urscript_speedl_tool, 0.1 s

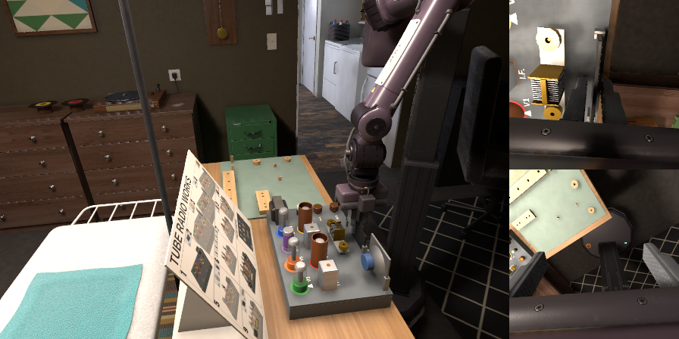R 70 22 1225, 0 100 0, 37 0 93, 110. L 236 513 644, 0 100 0, 99 0 11, 16. Base. Camera 595, -2 46 89, 100 5 0

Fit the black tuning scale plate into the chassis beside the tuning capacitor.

speedl(in_tool([0.000, 0.000, 0.000, 0.00, 0.00, 0.00]), a=5) # right
rq_move(0) # right
speedl(in_tool([-0.001, -0.001, -0.005, 0.00, 0.00, 0.00]), a=5) # left
rq_move(219) # left
set_base([0.000, 0.000, 0.00])
